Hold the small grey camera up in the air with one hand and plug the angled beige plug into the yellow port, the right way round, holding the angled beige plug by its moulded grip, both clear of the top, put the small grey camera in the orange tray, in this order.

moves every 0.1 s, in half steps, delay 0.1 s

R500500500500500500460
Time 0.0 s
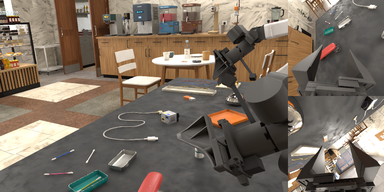C516 R573562513421560514455458421075 L518563369425556534565560546075

R491496501501498498460
R476492501503496499460
R454492497503492493473
R428492492504488484500
R399492484504482474500
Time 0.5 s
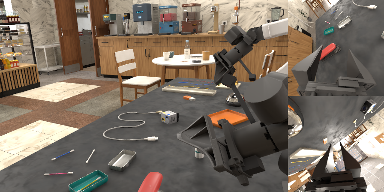C516 R571564511423563509456458420024 L518563369425556534565560546075

R376500476504476463500
R360514469507470449500
R352530460512462440500
R353544454519456430500
R361554450524450426500
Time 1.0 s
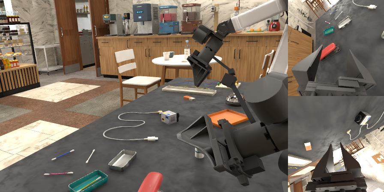C516 R543565503442581493469470410024 L518563369425556534565560546075

R374558449530446424500
R394556453533444425500
R422552459534446429500
R452546469532452435500
R484536481526460444500
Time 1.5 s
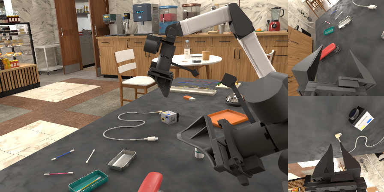C516 R515572493468595493489489401024 L518563369425556534565560546075

R511530494521470450500
R532522502
hold
hold
hold
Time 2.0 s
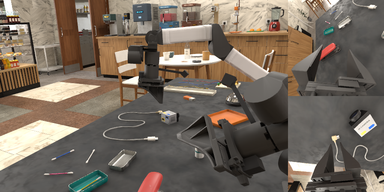C516 R512577491488599499501499400024 L518563369425556534565560546075

hold
hold
R500506504
R494510504503496499500
R485514505502496501500
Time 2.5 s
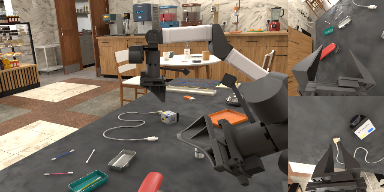C516 R514576491491600499502500400024 L518563369425556534565560546075

R482524508501496503500
R477536510499496502500
R470546512499494504500
R461554511498492506500
R454558512
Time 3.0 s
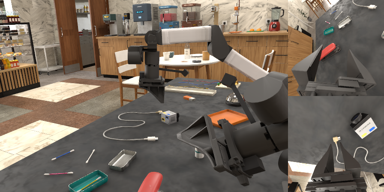C516 R512578492490599499503500400024 L518563369425556534565560546075

R454556514497492507500
R456550513497492507500
R464540510497492507500
R471532508
R474524505
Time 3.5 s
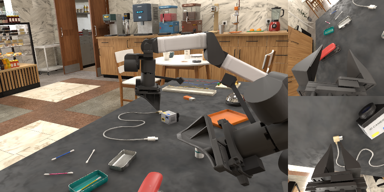C516 R507585493488599499506500400024 L518563369425556534565560546075

hold
hold
R485516505
hold
hold
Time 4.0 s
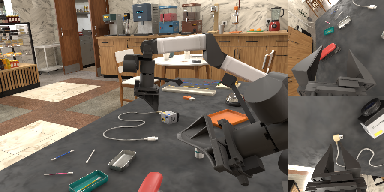C516 R506586494487599499507500400024 L518563369425556534565560546075

hold
R493516502
R496516500
R494510493499498504500
R494506489
R494502487500498506500
R490492487
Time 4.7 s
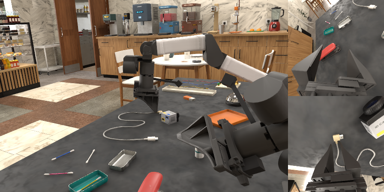C516 R505587493487599499508500400024 L518563369425556534565560546075

R487490489
hold
hold
R489482489500500511476
hold
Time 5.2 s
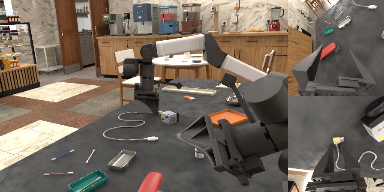C516 R506589493487599499508500400024 L518563369425556534565560546075

hold
R490484487499500508500
hold
hold
R498474493498502506500 L495486507494502504460
R509464499499504504500 L490474515488504508460
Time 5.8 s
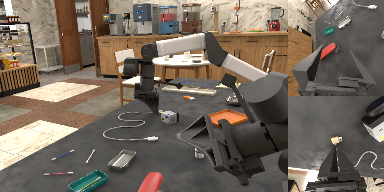C516 R506589493486599500508501400005 L518563369425556534565560546075

R517448500497508503500 L483460532477508515470
R525430501493514502500 L474442546463512522500
R523412496488528504500 L465422562451512532500
R520402488481542505500 L461408573442512544500
R514416482471564502500 L463394589437508557500
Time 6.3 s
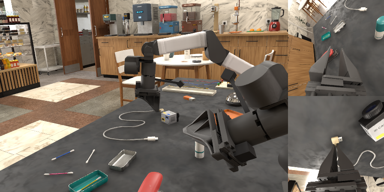C516 R507586493487599499505500400005 L520561378428559537569566528030

R504432474464582499500 L469386602440504567500
R500434468459596495500 L474386612449500577500
R501432460455604493500 L477398620458496580500
R494430455452606492500 L476434624466492581500
R487428450452608492500 L477470632469492580500
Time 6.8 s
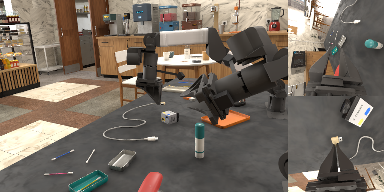C516 R509578491486598489468485407005 L522549402421549536548587488030

R485424449450608489500 L478484646473492580500
R481422450451608488500 L482498658476494579500
R478426451450608485500 L487506662478492573500
R476432452449606482500 L490504665482492568500
R477436455448604480500 L494496671486492563500
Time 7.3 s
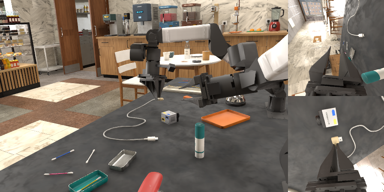C516 R508571484485596475422473443005 L521554430408524532512593464030

R475436458450600479500 L485480672493490557500
R473436464452594479500 L474472655498488549500
R474436468458584482500 L464478627498486538500
R476438469463570486500 L452484591495488528500
R480444469468556490500 L445488564493490519500
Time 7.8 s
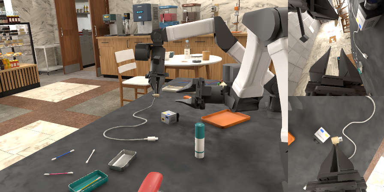C516 R507566477483590461402481500005 L519562462404500529486586451030

R484450470474540494500 L450490541493494512500
R489456474482528497500 L453494522
R490462481 L466496515498498506500
R493466484
hold
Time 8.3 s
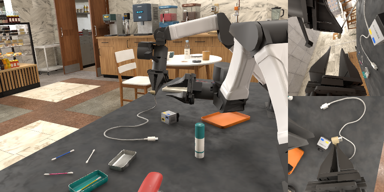C516 R505563474481588456403489521005 L512560468403496525483584448030

hold
hold
hold
L490500509502500501500
L486502509502498501500
L479504511500494500500
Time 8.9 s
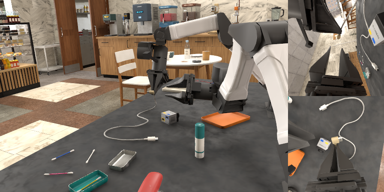C516 R504563474480587456403490523005 L512561468403496525482583447030

L472510513497492501500
L462516515494488500500
L455524517490486498500
L448530518486486497500
L446532518486486497500
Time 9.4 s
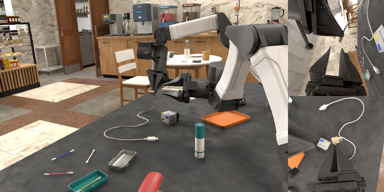C516 R504563474480587456403490523005 L508560471403495522484584448030

L447530516488490498500
L451528515490494498500
L459526512
L468522511494500498500
L476518512
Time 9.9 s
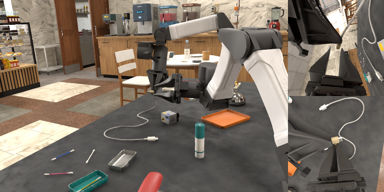C516 R504563474480587456403490523005 L501562473402496517487582444030

L484516513
hold
hold
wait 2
L486514509503502499500
L482510508506502500500
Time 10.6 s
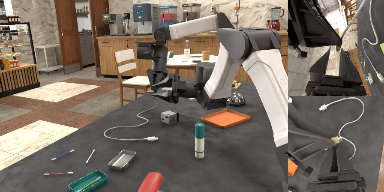C516 R504563474480587456403490523005 L499562474402496518487582444030

L480508507
L483504506508502501470
hold
hold
hold
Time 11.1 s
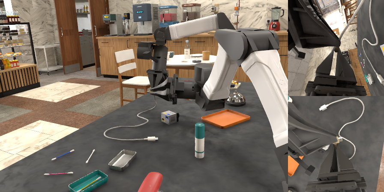C516 R504563474480587455403490523005 L498562473402496517487582444009

hold
hold
R501470487495500507512
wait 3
R502462494
R505450508497500507500
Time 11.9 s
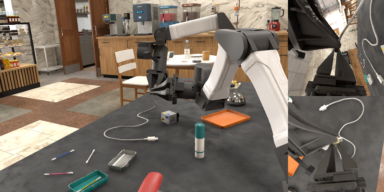C516 R504563474480587455403490523017 L498562473402496517487582445009

R511432521498500510500
R520410536499496513500
R535390552502490518500
R556380571506480524500
R574390574510464530540 L492494503501504503500
R585420563517446532540 L491482495495506502500
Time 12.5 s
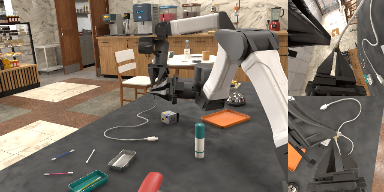C516 R507555482477587457403486521019 L498562473402496517487582445009

R577454534524430537540 L488468482481510504500
R558484499532414545523 L481450465467516507500
R539506477537404549500 L476426446451522511500
R528522466540398552500 L471396435439530515500
R515528461542396557500 L467380429428536519500
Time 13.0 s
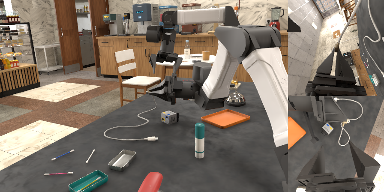C516 R517549487476588458405469490075 L496561470402497522484576437009

R507528464543396560500 L471380426414544522500
R505524472545398562500 L481402428404550525500
R502520477544400564500 L496434432395554528500
R500516478544400564500 L520474443390558530500
R498518478544400564500 L544516457387560531500
